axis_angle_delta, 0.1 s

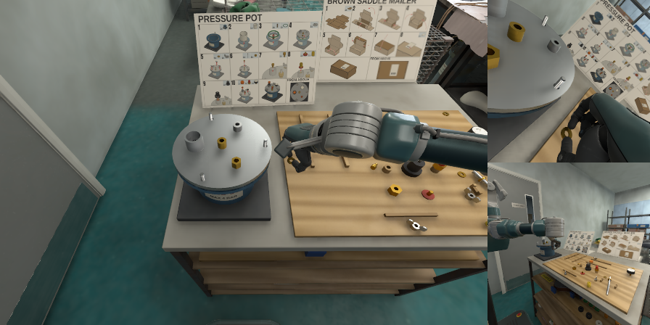R 473 -123 106, 1 0 -100, 96 30 1, 5, tips 18 32 106, 18 61 108, 7 44 65, -10 42 58, -22 41 52. Base. Head 0 52. Camera 128 -4 540, 62 0 -79, 0 -100 0

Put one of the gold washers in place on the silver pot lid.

position: 0.5 2.9 4.7; rotation: 0.01 0.01 1.00 4.0; gripper: 0.0; thumb: 0.0 0.7 -0.3; index: 0.1 -0.7 -0.3; middle: 0.0 0.1 -0.1; ring: -0.1 0.1 -0.1; little: 0.0 0.0 -0.1
base: 0.0 0.0 0.0
